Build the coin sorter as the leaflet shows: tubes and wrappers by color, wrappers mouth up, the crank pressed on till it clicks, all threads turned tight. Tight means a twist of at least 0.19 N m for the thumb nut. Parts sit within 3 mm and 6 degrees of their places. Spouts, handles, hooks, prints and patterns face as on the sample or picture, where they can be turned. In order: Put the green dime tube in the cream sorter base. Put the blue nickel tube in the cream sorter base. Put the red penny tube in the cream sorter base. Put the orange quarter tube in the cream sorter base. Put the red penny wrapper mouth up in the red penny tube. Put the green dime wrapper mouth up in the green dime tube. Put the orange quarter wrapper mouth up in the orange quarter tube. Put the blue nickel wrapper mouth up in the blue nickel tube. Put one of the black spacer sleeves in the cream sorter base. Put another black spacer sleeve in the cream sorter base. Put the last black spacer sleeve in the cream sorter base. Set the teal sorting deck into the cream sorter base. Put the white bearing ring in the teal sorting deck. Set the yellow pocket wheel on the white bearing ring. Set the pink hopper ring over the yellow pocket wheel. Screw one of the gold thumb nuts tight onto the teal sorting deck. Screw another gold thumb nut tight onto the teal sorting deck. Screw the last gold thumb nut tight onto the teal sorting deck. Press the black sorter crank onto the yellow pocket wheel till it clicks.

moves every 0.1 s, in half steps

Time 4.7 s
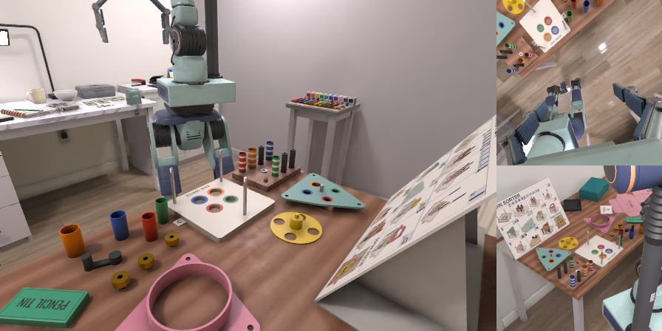C524 R430502447501600500411501454138e436410531

R500500500500500500460
R504510488500500500460
R511524472500500500460
R520544447500500500460
R527562427500500500460
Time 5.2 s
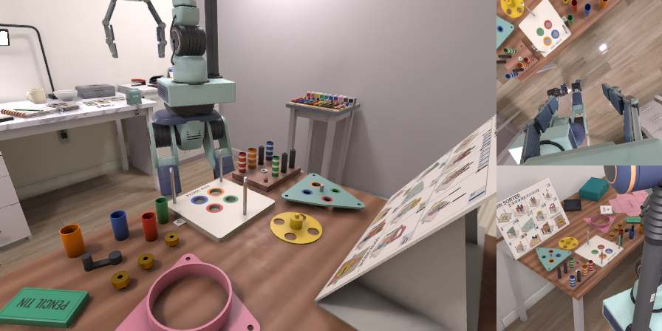C524 R432507441501600500411501454102e442410523

R534574411500500500460
R534578407500502502460
R534580405498502500469
R536580407
R534580407
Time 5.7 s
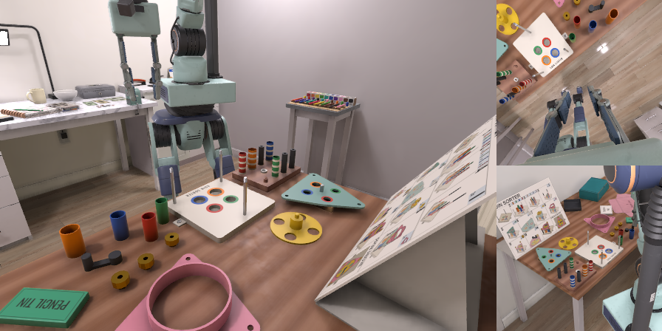C524 R442528417501600501411501455042e463419491

R536580405
R536580405
R536580407
R534584411
R534590415e521586425
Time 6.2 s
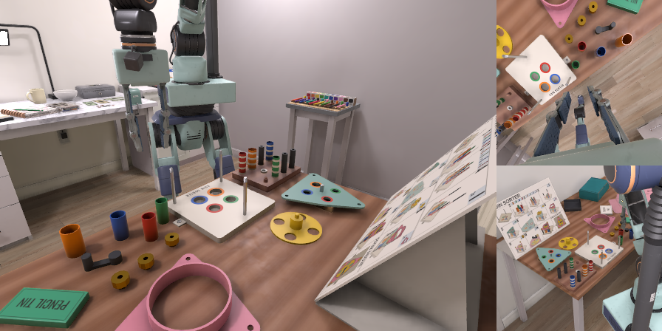C524 R451549392500600501411501455042e471438465

R529590431
R522586447
R511568466
R505548484
R502526496
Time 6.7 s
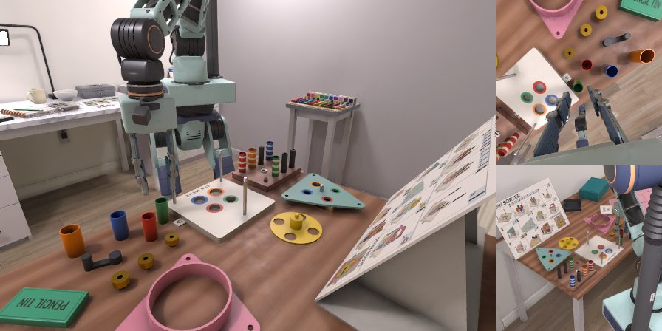C524 R456570380500600501411501455042e473456453

hold
hold
hold
R500500500
R500504498
R504514494
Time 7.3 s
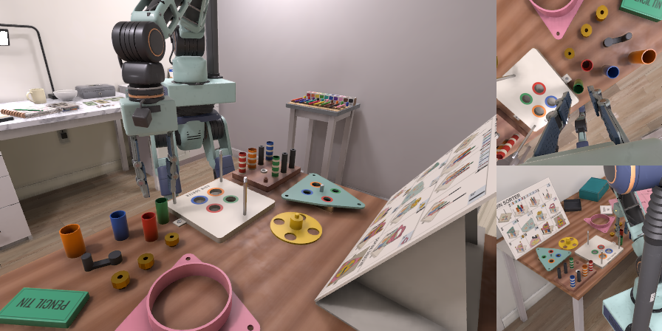C524 R456571380500600500411500455042e473456453

R506526490
R504540492
R502546498
R500538500
R500522500
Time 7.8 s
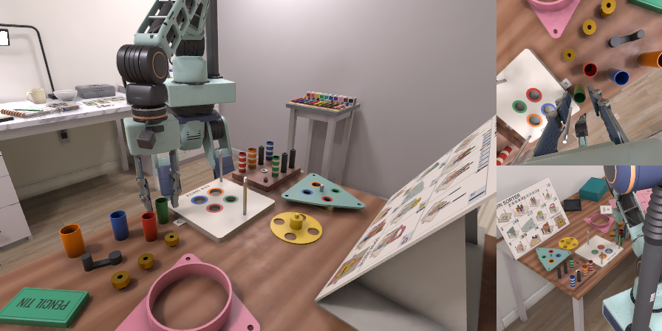C524 R458580378500600500411500455042e473462449

R498510500
hold
hold
R500500500500500500481
hold
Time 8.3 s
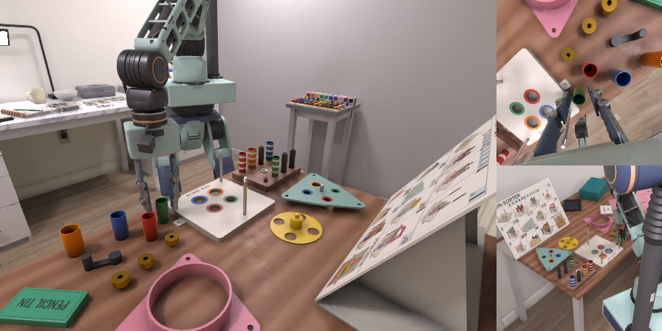C524 R457582378500600500411500455041e473463449

hold
hold
hold
hold
R500476500500500500497
R504452502
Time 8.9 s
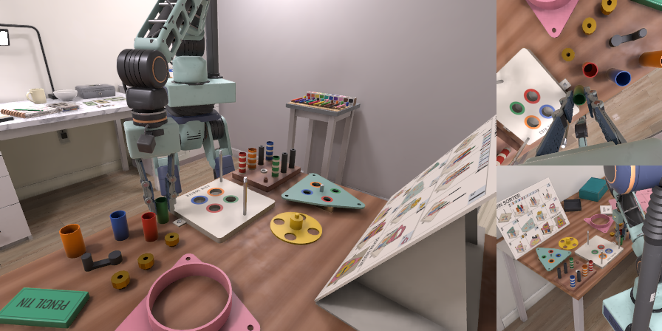C524 R457582379500600500411500455025e473462449

R525430513
R551428528
R580450543e552452550
R596482556
R606502560
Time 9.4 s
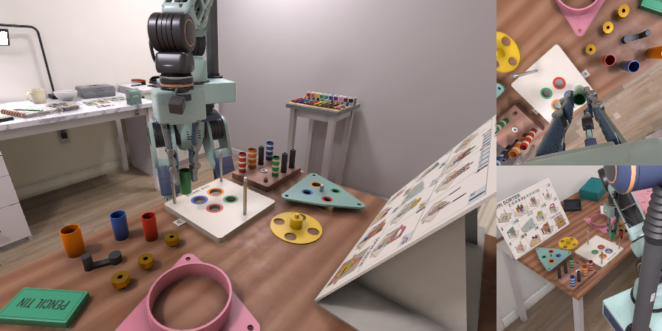C524 R473567388501600500411500455025e482450461

R604508560500502502500
R590522552
R568536541502500500500
R537540522
R514530509
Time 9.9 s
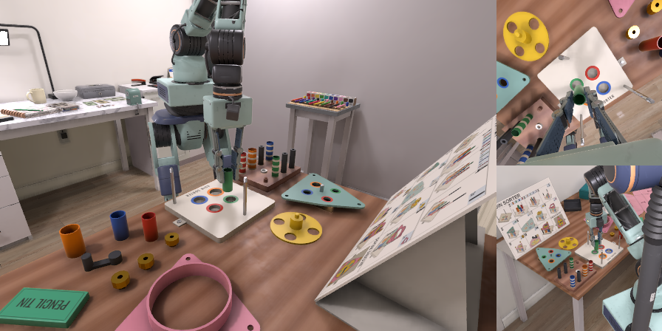C524 R493573400499600500411499455025e493449468

R502516502
R500506500
hold
hold
R504506494
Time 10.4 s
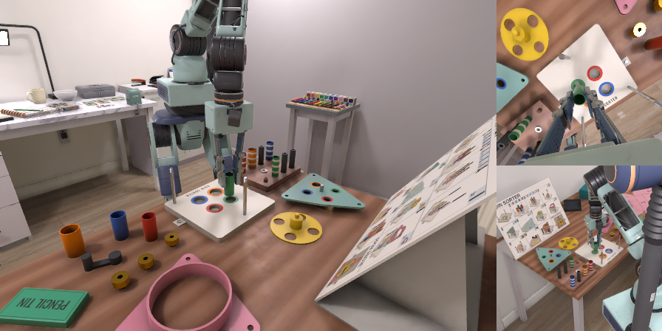C524 R494575400500600500411500455025e493450467

R508512490
R508510492
hold
hold
hold
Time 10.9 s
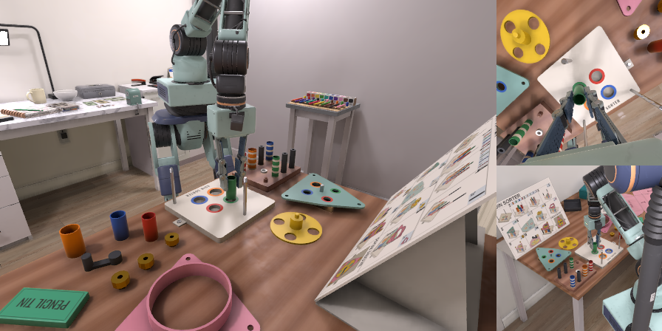C524 R495577399500600500411500455025e493452466

hold
R498502502
hold
R498504502
R500506500
R500508500
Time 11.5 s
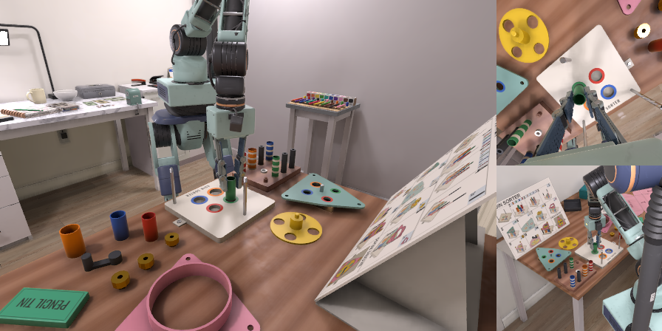C524 R495578399500600500411500455025e493452466

R500508498
R500508500
R500508500
R500508502
R500508500
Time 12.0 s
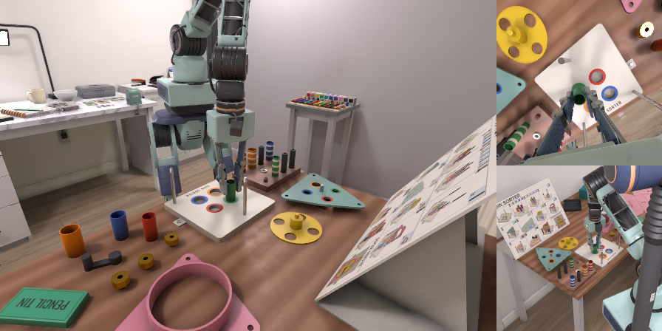C524 R495580399500600500411500455025e493453465

Re508508500
R500504500
hold
hold
R500500500500500500510
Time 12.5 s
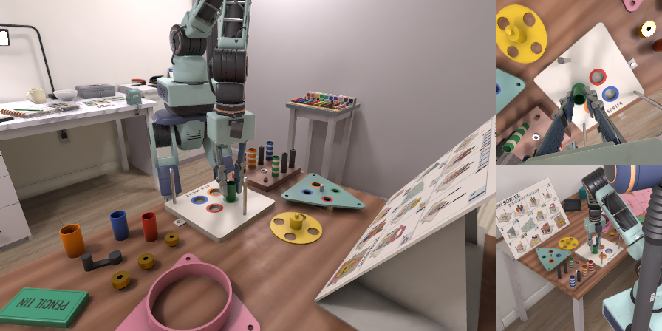C524 R495581399500600500411500455025e494454465

hold
hold
hold
R500496500
R500476500
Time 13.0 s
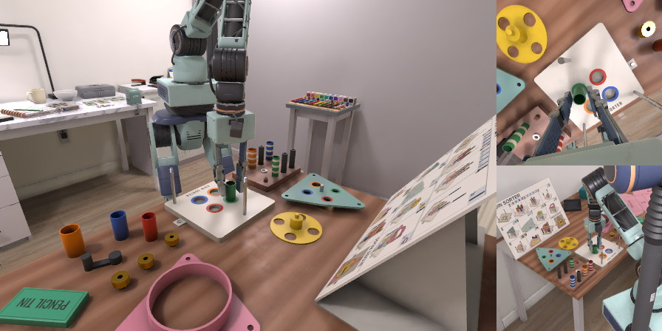C524 R495580399500600500411500455036e494454465

R496452500500502500510
R478426503500504500500
R454416506500506500500
R417438511500512500500
R389474517502516500500
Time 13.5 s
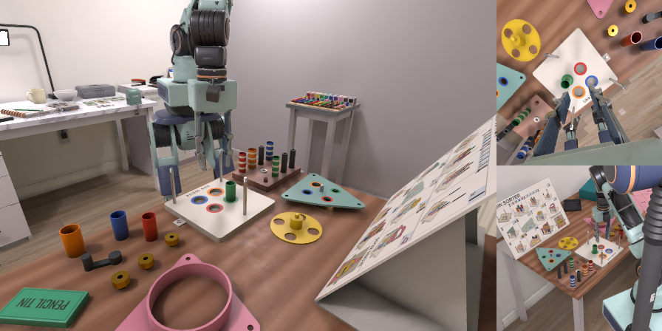C524 R482563401500600500408500462046e488442471

R377496519502518500500
R375502519500518500500e454486488
R375504521500518502500
R375502519500518502500
R377502519502518500500
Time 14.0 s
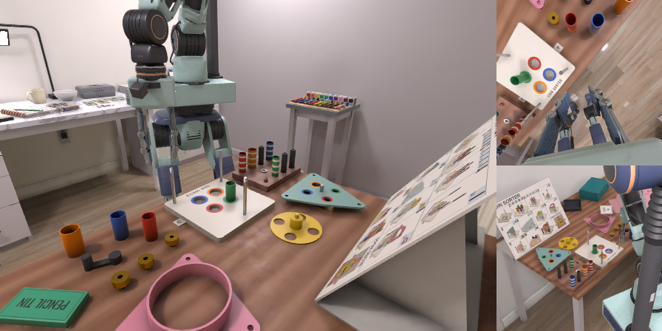C524 R448564405500600500403500478046e474438468

R377504519502518500500
R389504517500518502500
R407502516500514502500
R435500511500510502500
R458500506
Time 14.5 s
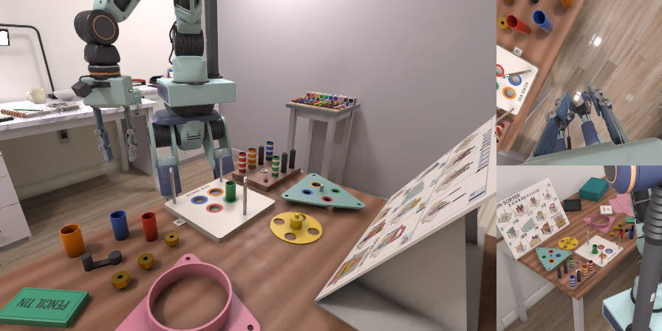C524 R424564409500600500400500490046e461438463

R482500501500502502500
hold
hold
R500500500500500500500
hold
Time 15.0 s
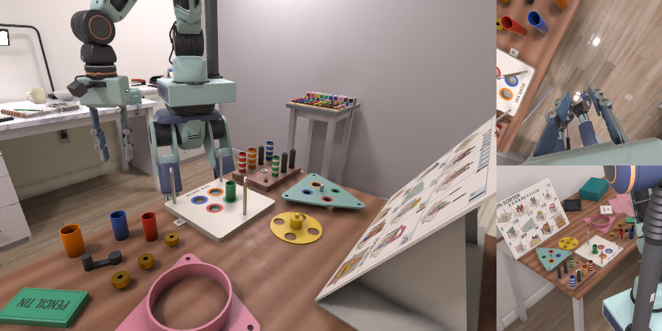C524 R422564409500600500400500491046e460438463

B500499501
B502495505
B504490511
B506484517
B507479522
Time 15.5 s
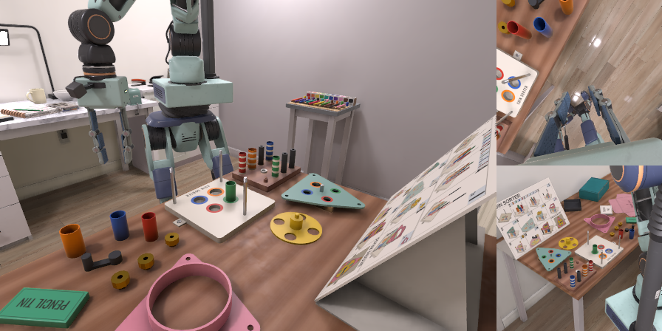C524 R423564404500600500401500487046e460438460

B509474527
B510471531
R500502500 B511468534
B512466537
B513465538
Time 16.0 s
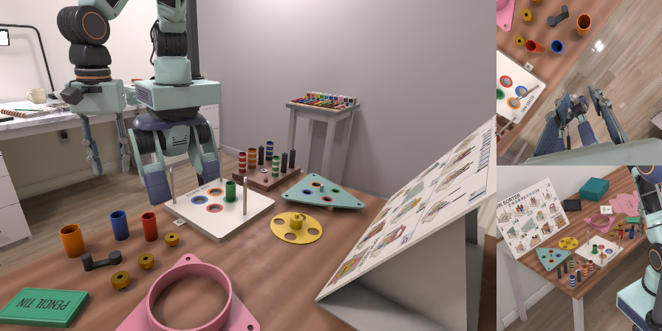C524 R427565390500600500403500475046e457438450

B514464539
B514464538
B513466537
B512468535
B511470533
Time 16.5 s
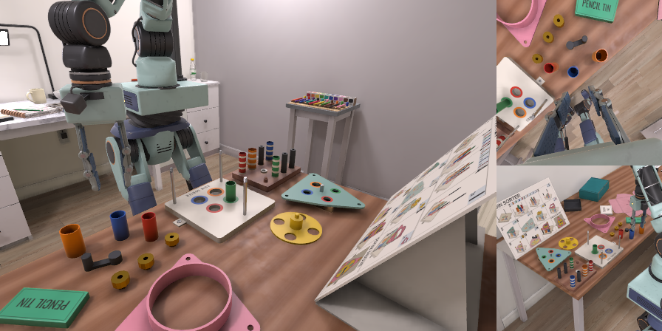C524 R435565373500600500408500462046e456438437

B509474528
B508478524
B506482519
B504487514
B502493508
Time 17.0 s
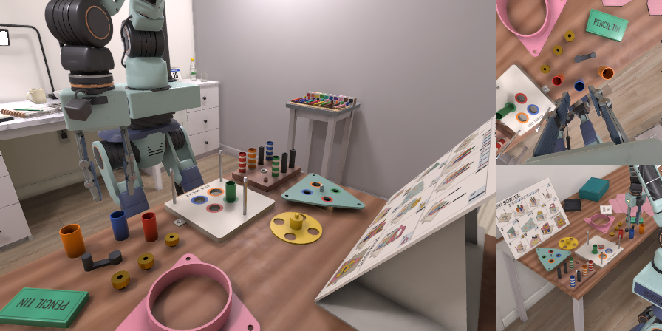C524 R440565365500600500411500455046e456438430

hold
hold
hold
hold
R496514496
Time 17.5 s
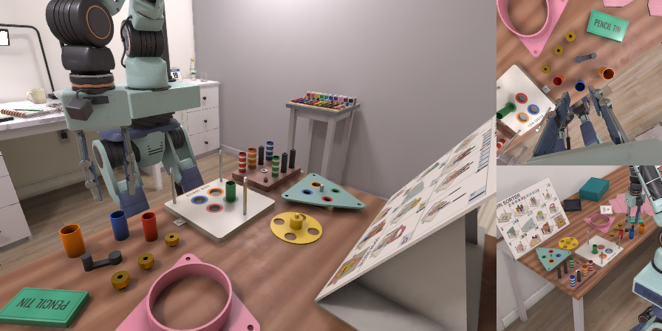C524 R440565365500600500411500455046e456438429

R494530494
R494534494
R498528498
R502516500
R500506500
